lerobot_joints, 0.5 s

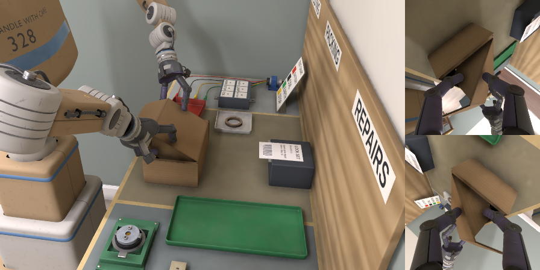R joints 81 27 -118 111 -14 -26 -55, 378 -11 918, 31 64 -71, -79 -24 -56, 41, tips 0 -29 146, 0 29 147. L joints 65 61 -95 116 -26 -7 -78, 378 174 919, 30 -64 -71, 79 -25 57, 36, tips 0 27 146, 0 -25 146. Torso joints 567. Base. Camera 585 -768 1463, -11 83 -55, 99 14 1
{"right_j1.pos": 81.4, "right_j2.pos": 27.0, "right_j3.pos": -117.6, "right_j4.pos": 111.5, "right_j5.pos": -14.3, "right_j6.pos": -25.8, "right_j7.pos": -54.5, "right_grip.pos": 32, "right_thumb_x.pos": 0.0, "right_thumb_y.pos": -28.8, "right_thumb_z.pos": 146.2, "right_index_x.pos": 0.0, "right_index_y.pos": 28.6, "right_index_z.pos": 146.8, "left_j1.pos": 65.0, "left_j2.pos": 60.7, "left_j3.pos": -94.6, "left_j4.pos": 115.7, "left_j5.pos": -26.1, "left_j6.pos": -7.2, "left_j7.pos": -78.0, "left_grip.pos": 28, "left_thumb_x.pos": 0.0, "left_thumb_y.pos": 26.7, "left_thumb_z.pos": 145.8, "left_index_x.pos": 0.0, "left_index_y.pos": -25.5, "left_index_z.pos": 145.7, "t1.pos": 566.6, "forward.pos": 0.0, "left.pos": 0.0, "turn_left.pos": 0.0}

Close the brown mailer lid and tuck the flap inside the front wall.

{"right_j1.pos": 89.8, "right_j2.pos": 22.2, "right_j3.pos": -116.9, "right_j4.pos": 106.0, "right_j5.pos": -27.6, "right_j6.pos": -12.1, "right_j7.pos": -50.8, "right_grip.pos": 29, "right_thumb_x.pos": 0.0, "right_thumb_y.pos": -27.1, "right_thumb_z.pos": 145.3, "right_index_x.pos": 0.0, "right_index_y.pos": 26.1, "right_index_z.pos": 146.4, "left_j1.pos": 69.1, "left_j2.pos": 69.9, "left_j3.pos": -91.5, "left_j4.pos": 120.5, "left_j5.pos": -32.1, "left_j6.pos": -4.4, "left_j7.pos": -68.1, "left_grip.pos": 40, "left_thumb_x.pos": 0.0, "left_thumb_y.pos": 35.9, "left_thumb_z.pos": 146.0, "left_index_x.pos": 0.0, "left_index_y.pos": -34.7, "left_index_z.pos": 146.7, "t1.pos": 566.7, "forward.pos": -0.1, "left.pos": 0.0, "turn_left.pos": 0.0}
